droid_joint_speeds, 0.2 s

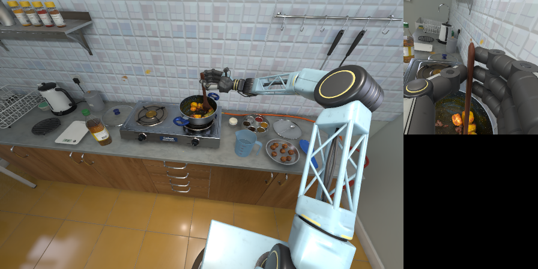R joints 11 54 40 82 77 52 -50, 854 447 375, 12 99 -5, 98 -11 19, 1, tips 0 -15 175, 30 10 178, 0 10 178, -30 10 178. Torso joints 516. Base. Head 16 48. Camera 16 225 846, 65 18 -74, 27 -96 0

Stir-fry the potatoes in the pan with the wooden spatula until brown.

[0.00, 0.00, 0.00, 0.00, 0.00, 0.00, 0.00, 1.00, 0.000, 0.000, 0.000, 0.000, 0.000, 0.000, 0.000, 0.000, 0.000, 0.000, 0.000, 0.000, 0.000, 0.000, 0.000, 0.00, 0.00, 0.00]
